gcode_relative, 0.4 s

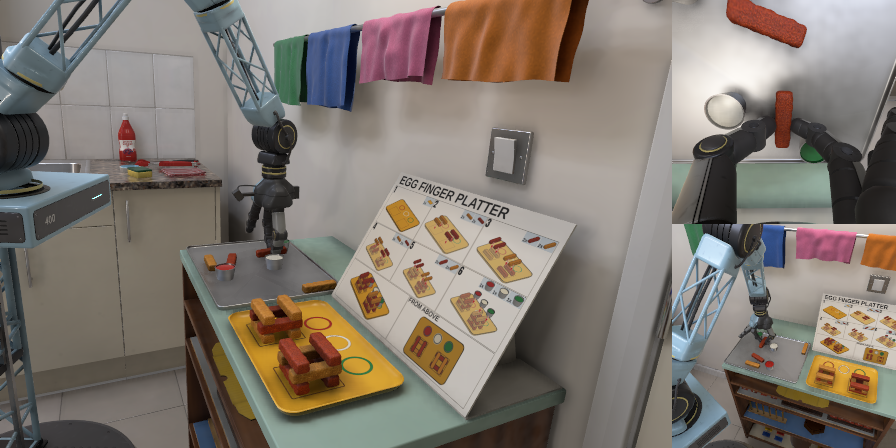R 589 180 898, 0 2 -100, -36 93 2, 17, tips 0 -22 176, 30 122 159, 0 18 179, -30 121 160. Camera 673 -961 1277, 6 96 -27, 100 -5 5

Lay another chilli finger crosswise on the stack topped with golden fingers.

G91 G1 X3.5 Y-35.0 Z59.5 A0.1 B0.1 C0.2 S2.0
